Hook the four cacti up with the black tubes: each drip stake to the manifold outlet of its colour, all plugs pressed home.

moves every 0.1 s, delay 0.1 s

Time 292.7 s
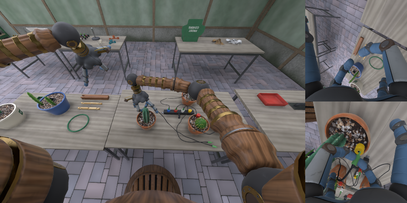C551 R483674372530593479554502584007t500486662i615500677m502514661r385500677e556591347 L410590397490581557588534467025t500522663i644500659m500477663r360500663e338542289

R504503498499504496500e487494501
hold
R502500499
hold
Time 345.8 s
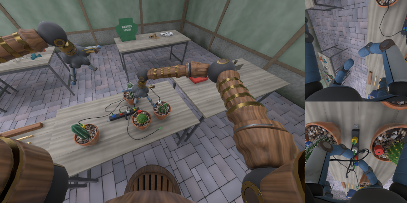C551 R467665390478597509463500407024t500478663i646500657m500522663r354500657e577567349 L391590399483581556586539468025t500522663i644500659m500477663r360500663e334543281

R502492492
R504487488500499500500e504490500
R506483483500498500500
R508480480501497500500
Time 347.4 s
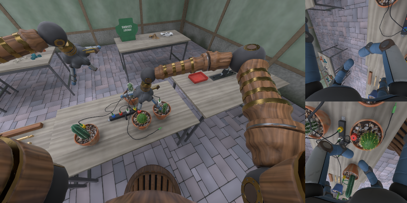C551 R476647365478597509478504402024t500478663i646500657m500522663r354500657e591550345 L391590399483581556586539468025t500522663i644500659m500477663r360500663e334543281

hold
hold
hold
R505495501503502501500 L507501498
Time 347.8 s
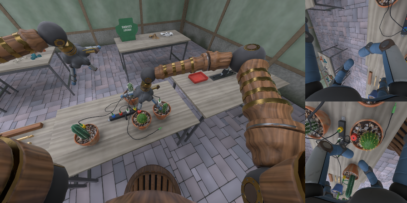C551 R476647365478597509478504402024t500478663i646500657m500522663r354500657e591550345 L391590399483581556586539468025t500522663i644500659m500477663r360500663e334543281

R512490505506504501500 L515506496500501499500
R524484513511508501500 L528515493500502498500
R534479520515512502500 L540523490499502498500e506511520
R542475526517514504500 L549529487499503498500e509512525
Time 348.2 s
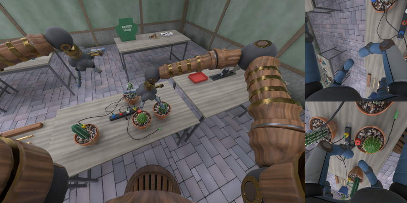C551 R485640371478594527467518408024t500478663i646500657m500522663r354500657e600543340 L402597397487582556587537466025t500522663i644500659m500477663r360500663e336546286

R546473529516514504500 L553533486499504497500e510518527
R548473531513515504500 L554535485499504496500e512523529
R548474532510515503500 L553535484499504497500e513523530
R548474533507514503500 L553535483499505497500e516521531
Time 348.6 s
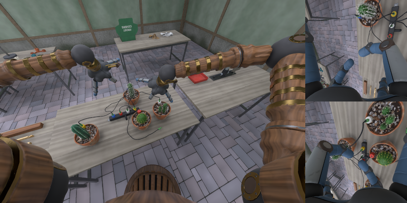C551 R505628386481585549446533423024t500478663i646500657m500522663r354500657e616537331 L425612391493583556586533461025t500522663i644500659m500477663r360500663e340555298

R548474534505513502500 L553534482498506497500e519523532
R550474534503512501500 L554533480498507497500e519527531
R549474533503511501500 L554533479499507497500e521525530
R545476531503510501500 L553533478498508497500e525524530
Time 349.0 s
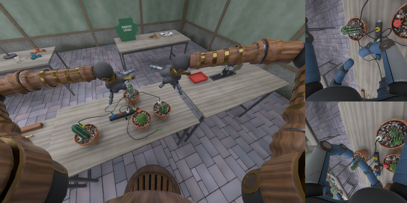C551 R527617401489582556432535436024t500478663i646500657m500522663r354500657e627532321 L448627383502584554583529453025t500522663i644500659m500477663r360500663e349565311

R540478528503508501500 L553532477497508498500e527524531
R529484520502506501500 L552532476496508499500e531523532
R517491511501504501500 L551531475495507500500e536523533
R507496504501502500500 L551530474493507501500e542521534
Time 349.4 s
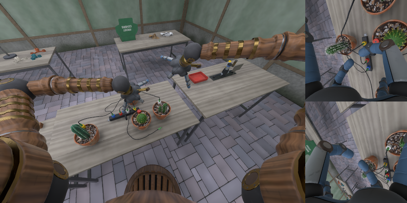C551 R540610411493580559426535443024t500478663i646500657m500522663r354500657e631530316 L471642373509587549578525442025t500522663i644500659m500477663r360500663e362575325

L551530472491506502500e546520534
L550531471489506503500e553517533
L549531472487505505500e556518531
L547533472485505506500e558518527
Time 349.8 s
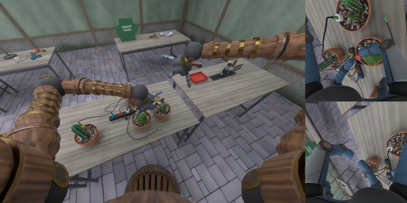C551 R540610411493580559425536444024t500478663i646500657m500522663r354500657e631530315 L493656360508594534571519432025t500522663i644500659m500477663r360500663e385582340

L544536473483504506500e556521521
L537541476484504505500e548525513
L528546481485505504500e539529505
L518551487488504502500e527530499
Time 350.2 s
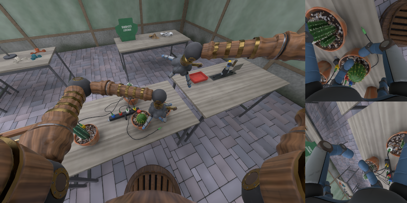C551 R540610411493580559425535444024t500478663i646500657m500522663r354500657e631529315 L509675349500600510565507424025t500522663i644500659m500477663r360500663e406593346

L510554492491503500500e516531494
L504548496495503499500e508529492
L500537498498502499500e504521493
L499524499e501513495
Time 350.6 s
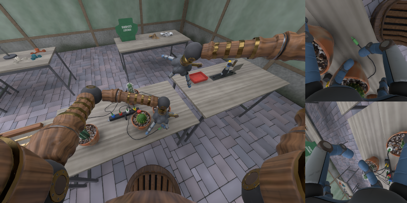C551 R540610411493580559425536444024t500478663i646500657m500522663r354500657e631529315 L513696347499600500562501421025t500522663i644500659m500477663r360500663e412604344

L499513499e500507497
L499505499
hold
hold
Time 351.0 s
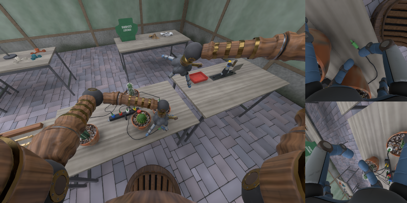C551 R540610411493580559425535444024t500478663i646500657m500522663r354500657e631530315 L513700347500600500562500421025t500522663i644500659m500477663r360500663e412606343

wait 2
L498500499
R497498499 L497500500
R496498498 L496500500
hold
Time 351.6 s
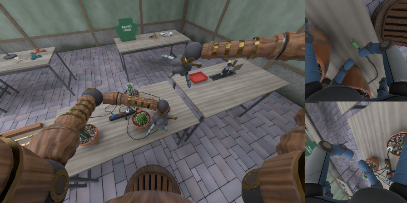C551 R539610411493580559425535444024t500478663i646500657m500522663r354500657e631530316 L512700347500600500562500421025t500522663i644500659m500477663r360500663e411606343

R498499499
R498499499
hold
L500501499
L500505500
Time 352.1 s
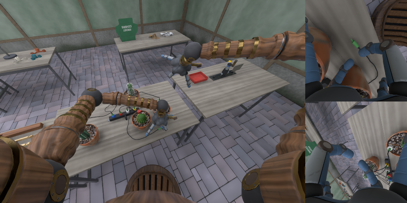C551 R539610411493580560425535444024t500478663i646500657m500522663r354500657e630530316 L512700347500600500562500421025t500522663i644500659m500477663r360500663e411606343

L501511501
L501520501
L501528500e506513496
L501531500500500499500e506514495
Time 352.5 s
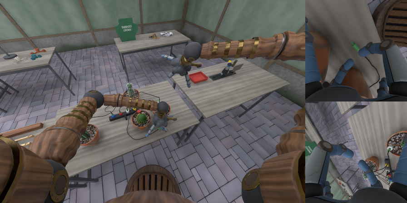C551 R539610411493580559425535444024t500478663i646500657m500522663r354500657e630529316 L513709348499600500562500421025t500522663i644500659m500477663r360500663e413610341

L500529500e506514494
L499521499e504511495
L499513499e503507497
L499507499
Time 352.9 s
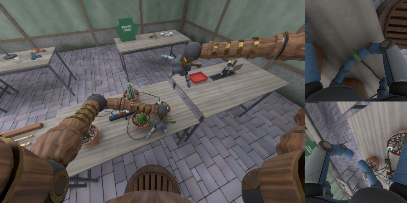C551 R539610411493580559425535444024t500478663i646500657m500522663r354500657e630530316 L513719348500600500562500421025t500522663i644500659m500477663r360500663e415615339

L499503499
hold
Lm501500500
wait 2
Lt500496500i502500498m500504500
L500501499t500495500m500506500
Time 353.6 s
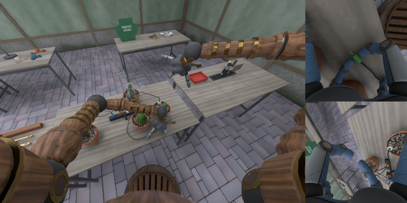C551 R539610411493580559425535444024t500478663i646500657m500522663r354500657e630530316 L513720348500600500562500421024t500522663i644500659m500478662r360500663e415615339

Lm500504500
Lt500496501m500504501
Lt500496501m500504501
Lt500496501m500504501
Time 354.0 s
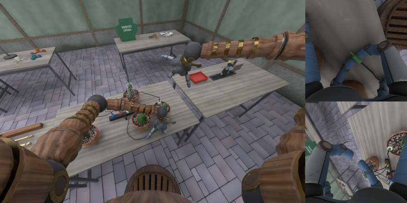C551 R539610411493580560425535444024t500478663i646500657m500522663r354500657e630530316 L513720348500600500562500421012t500516662i643500660m500484662r360500662e415616339

Lt500500499m500502498r495500495
Lt500497497i499500500m500506495r498500498
Lt500495495i495500504m500510492r502500502
Lt500494495i492500506r506500504
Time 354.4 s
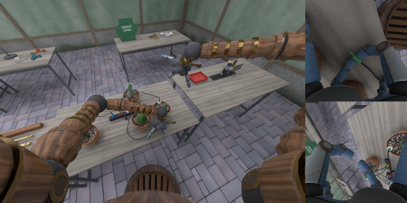C551 R539610411493580559425535444024t500478663i646500657m500522663r354500657e630530316 L513720348500600500562500421009t500515662i641500662m500485661r360500663e415616339

Lt500493496i492500506r507500506
Li492500506r509500506
Li493500505
Lr508500506
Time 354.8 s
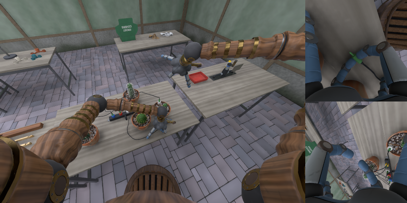C551 R539610411493580560425536444024t500478663i646500657m500522663r354500657e630530316 L513719348501600500562500421008t500514662i635500666m500486661r362500664e415616339

Li494500504r508500506
hold
hold
L498503498
hold
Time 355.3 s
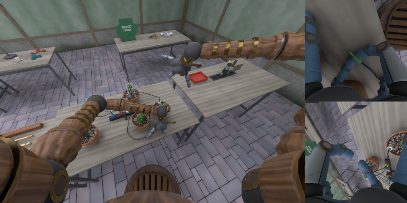C551 R539610411493580560425536444024t500478663i646500657m500522663r354500657e630530316 L513719349501600500562500421008t500514662i633500668m500486661r363500665e414615339

R499499499
hold
L498502498
L498498498
L498493499
L499485499t500493495m501509495r508500505
L499475499i501500499r506500504e499487506
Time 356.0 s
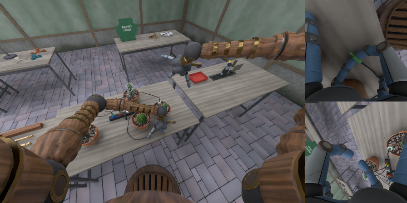C551 R539610411493580559425535444024t500478663i646500657m500522663r354500657e630530316 L513717348501600500562500421008t500514662i626500673m500486661r369500670e414614339

L499466499r505500503e498482508
L499461499t500494495m501509494r505500503e497481508
L499461498r503500501e497483507
L499463499r503500501e497483507
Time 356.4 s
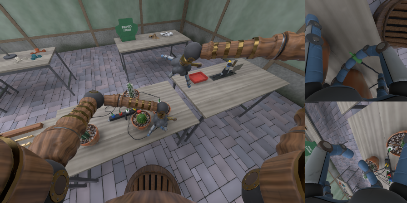C551 R539610411493580560425536444024t500478663i646500657m500522663r354500657e630530316 L513702348500600500562500421008t500513662i623500675m500486662r375500673e411606343

L499463499r503500501e497483506
L498461500r505500502e497481506
L498455499e497478507
L497448498500499500500r505500502e496475507
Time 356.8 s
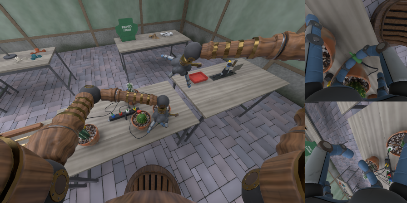C551 R539610411493580559425535444024t500478663i646500657m500522663r354500657e630530316 L513685348500600500562500421008t500513662i623500675m500486662r380500675e409598345

L495441498e495471507
L494438497500498500500e493470506
L490438496e492470504
L485441495500497500500e488469502
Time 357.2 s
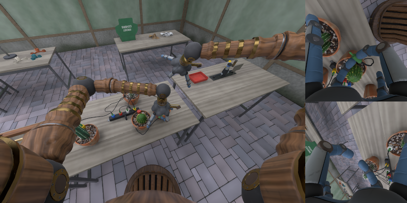C551 R539610411493580559425535444024t500478663i646500657m500522663r354500657e630529316 L511660347501600501564500423008t500513662i623500675m500486662r384500677e405584348

L478453493500496500500
L470468490501495500500
L458484488501494500500
L447496487501493500500e449500477
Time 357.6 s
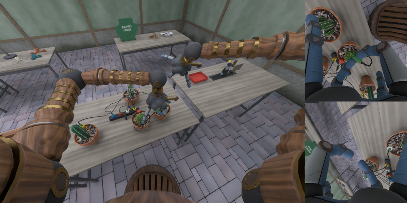C551 R539610411493580559425535444024t500478663i646500657m500522663r354500657e630529316 L500641344502600503568501427008t500513662i623500675m500486662r384500677e392577344

L440500488501492499500e442500469
L439500493500493500500e440501464
L443499501499494501500e448500464
L451500511498494501500e460499468
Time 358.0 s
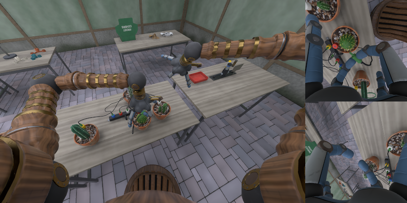C551 R539610411493580560425536444024t500478663i646500657m500522663r354500657e631530316 L475641341502600505575501434008t500513662i623500675m500486662r384500677e368577329

L464507523498494501500e476502478
L479514535498493502500e491504492
L494522545498492502500e510510507
L506527549498492501500e521513516
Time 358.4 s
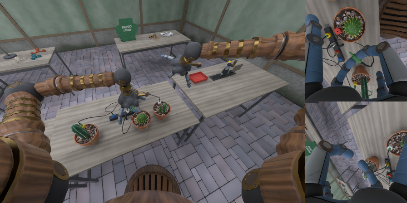C551 R539610411493580560425536444024t500478663i646500657m500522663r354500657e631530316 L462645353501600502582500442008t500513662i623500675m500486662r384500677e362579325

L515527547499494501500e528513521
L519523539500496501500e529511521
L515516526501498500500e522507515
L509509515502499500500e513506508
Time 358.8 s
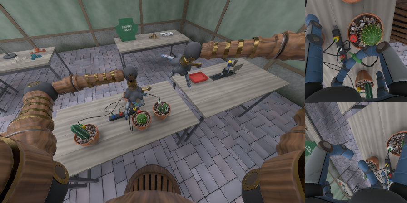C551 R539610411493580559425536444024t500478663i646500657m500522663r354500657e631529315 L467657371500600498586499449008t500513662i623500675m500486662r384500677e372583331

L505503505m500511493e507504504
hold
hold
hold
